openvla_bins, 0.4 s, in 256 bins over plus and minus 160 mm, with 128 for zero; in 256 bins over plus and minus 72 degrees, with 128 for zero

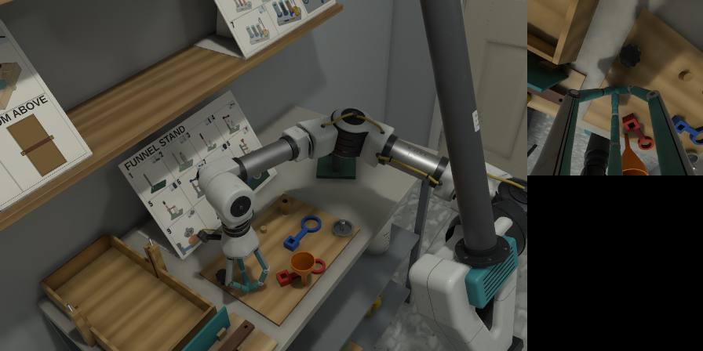R -37 266 1097, 10 77 63, 63 -54 56, 0, tips 0 -6 200, 5 3 200, -6 3 200. Base. Camera 925, -10 -77 -64

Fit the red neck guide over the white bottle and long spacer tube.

142 107 119 131 154 149 63 128 112 128 144 137 129 113 136 128 128 128 128
